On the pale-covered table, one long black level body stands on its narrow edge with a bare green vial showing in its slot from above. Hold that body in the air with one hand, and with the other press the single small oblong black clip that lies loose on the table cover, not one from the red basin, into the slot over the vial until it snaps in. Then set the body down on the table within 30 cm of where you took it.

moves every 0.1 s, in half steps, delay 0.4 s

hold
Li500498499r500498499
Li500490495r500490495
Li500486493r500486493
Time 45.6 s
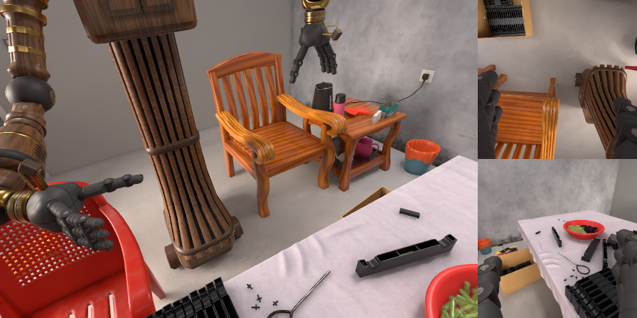C533 R439567327600507500501494400126t500425645i523574647m500574647r477574647e358534405 L555553451500600500411500455126t500576645i523426647m500426647r477426647e557463531

Li500480489r500480489
Li500485491r500485491
Li500487491r500487491
Li500491493r500491493
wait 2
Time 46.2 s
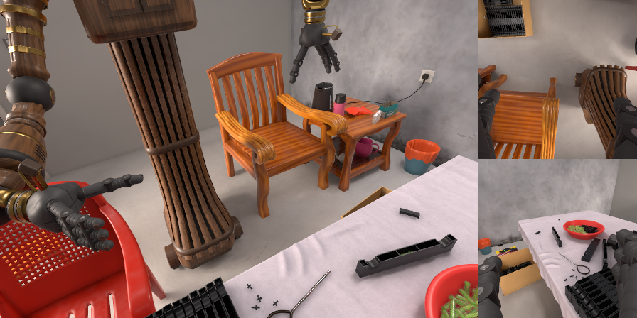C533 R439567327600507500501494400126t500425645i523574647m500574647r477574647e358534405 L555553451500600500411500455126t500576645i523406636m500426647r477406636e557463531

Ri500503499r500503499
Ri500511495r500511495
Ri500517491r500517491
Ri500521487r500521487
Ri500516489r500516489
Ri500511492r500511492
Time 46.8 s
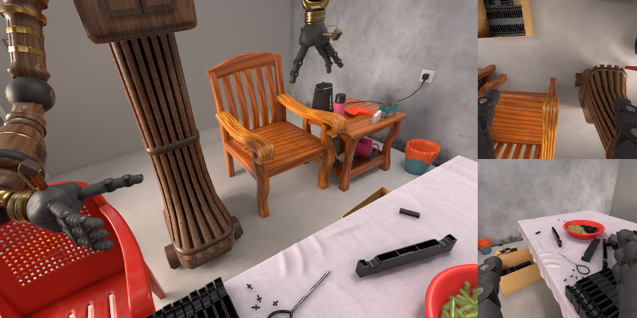C533 R439567327600507500501494400126t500425645i523580644m500574647r477580644e358534405 L555553451500600500411500455126t500576645i523398630m500426647r477398630e557463531

Ri500507495r500507495
hold
Rt500501500i500502498m500499500r500502498 Lt500499500m500501500
R502498501t500509500m500491500 L501498491496492502500t500491500m500509500
R504498501499500502500t500512500m500488500 L502498477489478505500t500488500m500512500
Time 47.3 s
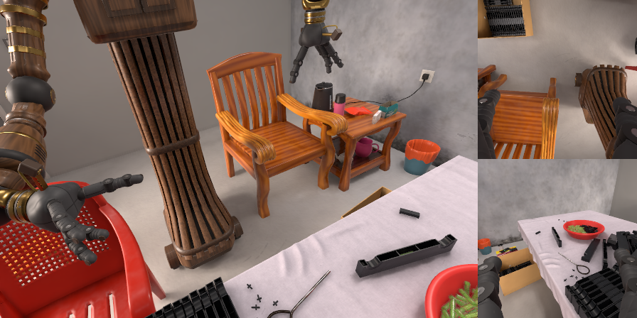C533 R439567327600507500501494400126t500424645i523601630m500574647r477601630e358534405 L555553451500600500411500455126t500576645i523398630m500426647r477398630e557464531

R510500500496498502500t500511500m500489500 L505496459479460509500t500489500m500511500
R513498499495498504500t500509499m500490499 L506494443472446515500t500491499m500511499
R516498499495498504500t500507499m500489499 L507494434469438520500t500493500m500511500
R516500499495498504500t500506500m500489500 L506494433465438525500t500494500m500511500
R516500499495500504500t500507500m500488500 L507490439468438528500t500494500m500512500
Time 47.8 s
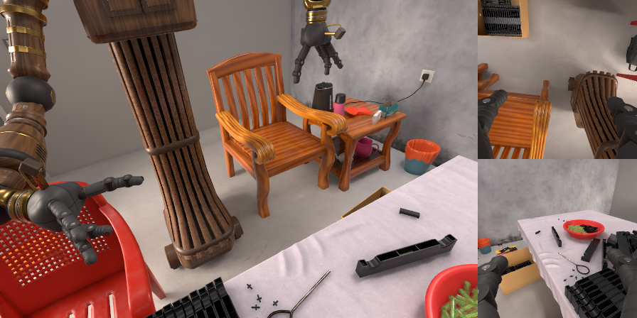C533 R441567327600508501501493400109t500435645i523598633m500562647r477598633e359534404 L555552446497600491420492441109t500565646i523398630m500438647r477398630e557463531

R516502499496500502500t500507500m500487500 L507490439468440531500t500493499m500512500
R514502500498498503500t500508500m500488500 L507488441470442532500t500492499m500512500
R514502500498498503500t500509500m500488500 L505488445470444535500t500492499m500512500
R516502499498500503500t500509500m500488500 L507486446469444540500t500491500m500512500
R516504499498500503500t500509500m500488500 L506486450470446542500t500491500m500512500
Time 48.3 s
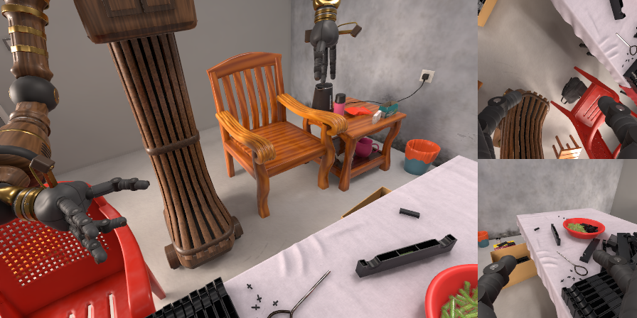C533 R445567327599511501503488401083t500444645i523598633m500545647r477598633e362534404 L557550427488590458471456415083t500555645i523398630m500455647r477398630e556468532

R514502500t500509500m500495500 L506486453469448544500t500490500m500505500
R514504500499500502500t500509500m500495500 L505484455469450544500t500491500m500505500
R514506500498500503500t500511500 L505482459469454547500t500489500
R514504500t500511500m500498500 L505482462468456548500t500488500
R514504500500498503500 L505482465469456551500t500499500m500502500
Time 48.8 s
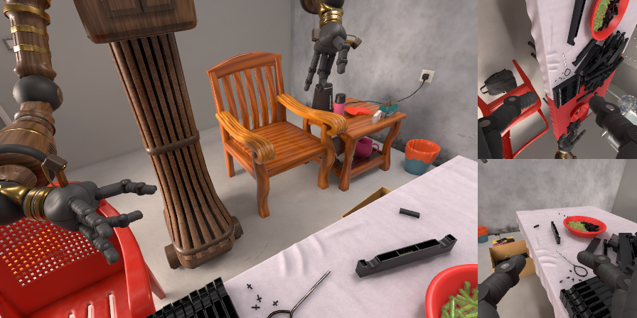C533 R449568327599514502504486401055t500456645i523598633m500528647r477598633e365534403 L559546412488568428536435433055t500544645i523398630m500471647r477398630e550482535

R514504500500498503500t500507498i500503497m500488497r500503497 L504480466467458553500t500493499i500501500m500513497r500501500
R513504499t500504500i500505496m500499500r500505496 L505480469467460553500t500496500i500499499m500501500r500499499
R513506499500500503500t500507498i500504496m500492498r500504496 L505480472467462553500t500495500m500498500
R513506499t500502500i500505496m500506501r500505496 L504480473465464553500t500496500i500496496m500494501r500496496
R514506500499500502500 L505478476463466555500
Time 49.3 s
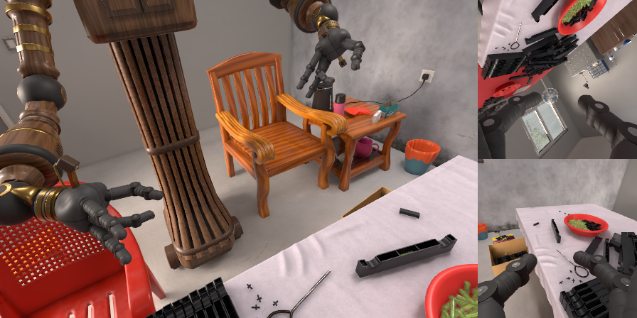C533 R453569327599516503505486401038t500468645i523598633m500524646r477598633e369534402 L560540401497539408585453478040t500534645i523399631m500476646r477399631e540499536

R514506500500500503500 L506480477463468555500
R514506500500500503500i500503497r500503497 L508482479463468555500i500498498r500498498
R513506499500500503500 L507484480467472550500
R508506499 L506486485470478542500
R507504500i500503497r500503497 L505488486472482539500
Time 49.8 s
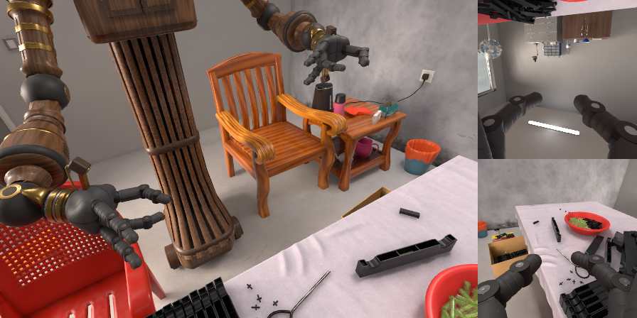C533 R457571327598518503506486401035t500472644i523601631m500525646r477601631e372533401 L563534394518510402598504518036t500528645i523400632m500474646r477400632e526517532

R509506501500498503500 L507488483468480541500
R513506499 L509488480464476548500
R516506499502500501500 L510488475459476554500
R514508500503500502500 L511490471456476555500
R512508501 L510492468456476555500
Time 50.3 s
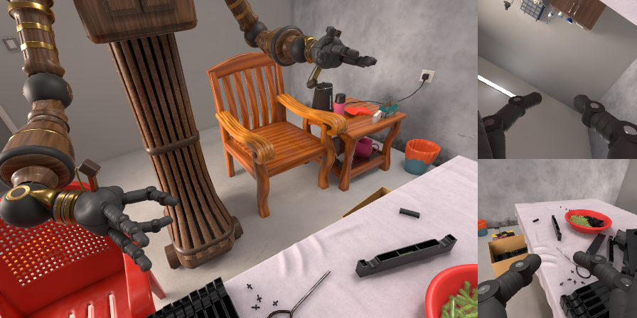C533 R460573327598520504506487401036t500472644i523600631m500526646r477600631e375532400 L565530389539494408580552530036t500528645i523401632m500474646r477401632e512530523

R513506499500500503500 L507494466456478555500
R513506499500500503500 L506496460456480555500
R513506499502498504500 L504496456456480555500
R513508502 L504498453456480555500
R513508502503500502500 L503498448453482555500
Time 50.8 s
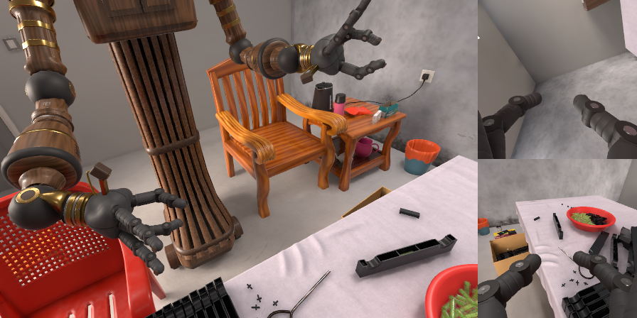C533 R464575326597522504507488401036t500472644i523600631m500526646r477600631e379531399 L569527381564486424534593512036t500528645i523401632m500474646r477401632e496540503

R513508499503500502500 L501496444453482555500
R513506499 L499496443456480555500
R513506502502498504500 L497496439456480555500
R513508502 L493496434455480554500
R513506499503498502500 L494496432456478555500
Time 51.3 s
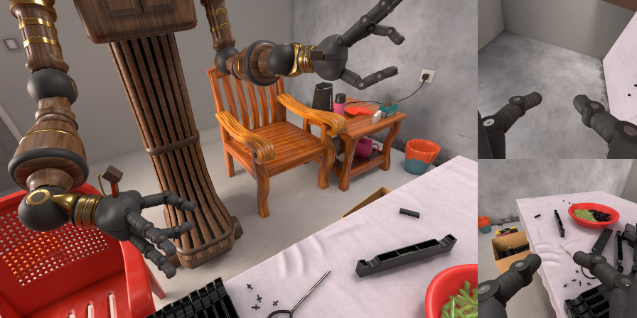C533 R468578326597524506508491401036t500472644i523600631m500526646r477600631e382530396 L570527367582497442483594471036t500528645i523401632m500474646r477401632e485540477

R512508501505498503500 L498496430458476556500
R513508502 L493496424461472555500
R513508502503500502500 L483496420462470557500
R512508501505500503500 L478494421469468554500
R512506501504498505500 L475494428477464550500
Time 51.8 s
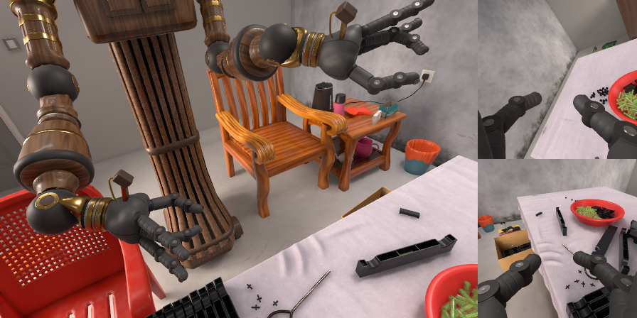C533 R472580327596527508510494401036t500472644i523600631m500526646r477600631e386527393 L569527347588524459452549427036t500528645i523401632m500474646r477401632e483531451

R512506501502498504500 L474490443482462546500
R510506503503498502500 L472486460487462540500
R509504501503500502500 L471482479492464531500
R506502502503500502500 L475482494494472523500
L482488502495482514500
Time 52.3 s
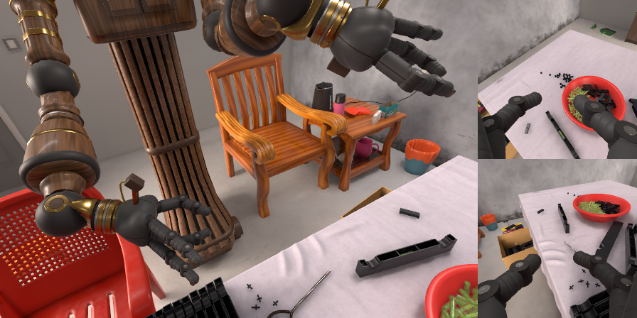C533 R475582327595530510511498401036t500472644i523600631m500526646r477600631e389524391 L563526329581553476466510406036t500528645i523401632m500474646r477401632e489507424

L492494501498492506500
hold
R500500500
hold
L499500502
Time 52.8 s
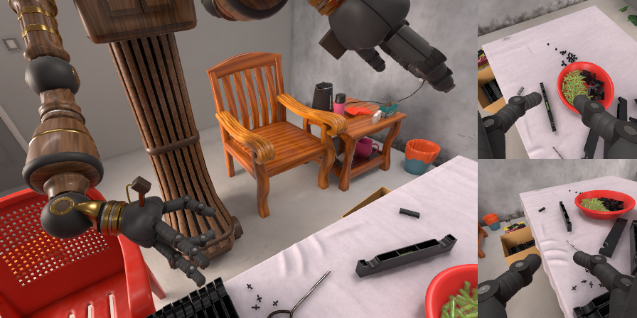C533 R476583327595531511511500401036t500472644i523600631m500526646r477600631e391523389 L557523327574567490487500401036t500528645i523401632m500474646r477401632e492492415

L499502502
Re497510505 L499504502
R500498500 L500506500
Re495520511 L500510500e501510498
Re494526513 L500510500e501514498
